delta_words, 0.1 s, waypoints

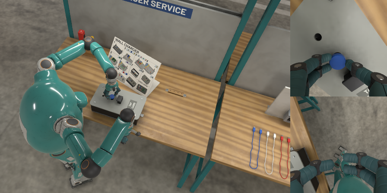R 8 1417 723, 0 100 0, -49 1 -87, 15, tips 0 -17 129, 12 15 130, -12 15 130. L -102 1608 1137, 0 100 -1, 90 0 45, 25, tips 0 21 145, 12 -22 146, -12 -21 146. Base. Camera 1737, 6 81 58, 100 -8 0

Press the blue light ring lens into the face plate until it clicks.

R away 1 close 1t500500500i500500500m500500500 L down 5 tipaway 0 close 14t500489496i500510497m500508498 B501500500
